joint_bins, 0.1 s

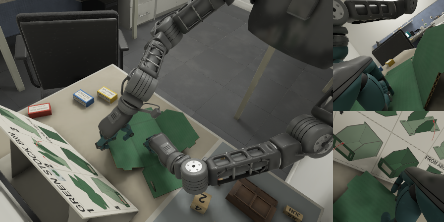R joints 39 26 -45 85 20 -76 49, 632 -184 852, -8 1 -100, 98 -19 -8, 29, tips 16 16 107, 16 78 107, 6 44 74, -10 40 66. L joints 38 0 -41 49 95 -65 -91, 530 -116 812, -6 -52 -85, 10 84 -53, 0, tips 21 -44 81, 17 -48 125, 6 -43 74, -10 -40 66. Torso joints 375. Base. Camera 897 191 1503, -55 -42 -72, -70 70 13

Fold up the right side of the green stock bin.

127 130 129 136 128 123 130 65 128 128 128 128 127 128 128 128 128 128 128 128 128 128 128 128 128 128 128 1 128 128 128 128 128 128 128 128 128 128 128 128 128 128 128 128
